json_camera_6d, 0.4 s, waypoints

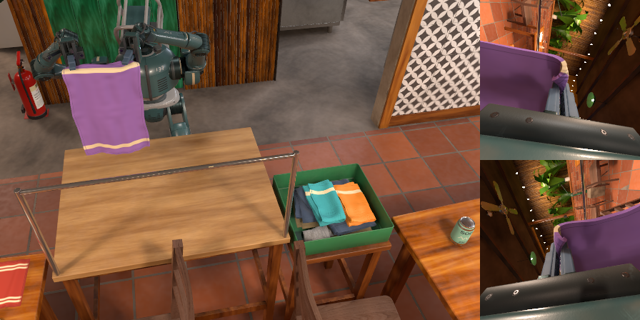R -570 -309 1532, 33 68 -65, -3 70 71, 5. L -398 -336 1568, -9 72 -69, 2 -69 -72, 4. Base. Camera 2242, 1 -72 -69
{"right": {"position": [-0.570, -0.309, 1.532], "rotation": [-0.942, 0.220, -0.253, -0.028, 0.701, 0.712], "gripper": 0.005}, "left": {"position": [-0.398, -0.336, 1.568], "rotation": [0.996, 0.077, -0.046, 0.020, -0.692, -0.722], "gripper": 0.004}, "base": [0.000, 0.000, 0.000]}

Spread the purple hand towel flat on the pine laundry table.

{"right": {"position": [-0.570, -0.310, 1.532], "rotation": [-0.942, 0.219, -0.252, -0.028, 0.700, 0.714], "gripper": 0.000}, "left": {"position": [-0.398, -0.336, 1.568], "rotation": [0.996, 0.077, -0.044, 0.021, -0.691, -0.723], "gripper": 0.002}, "base": [0.000, 0.000, 0.000]}
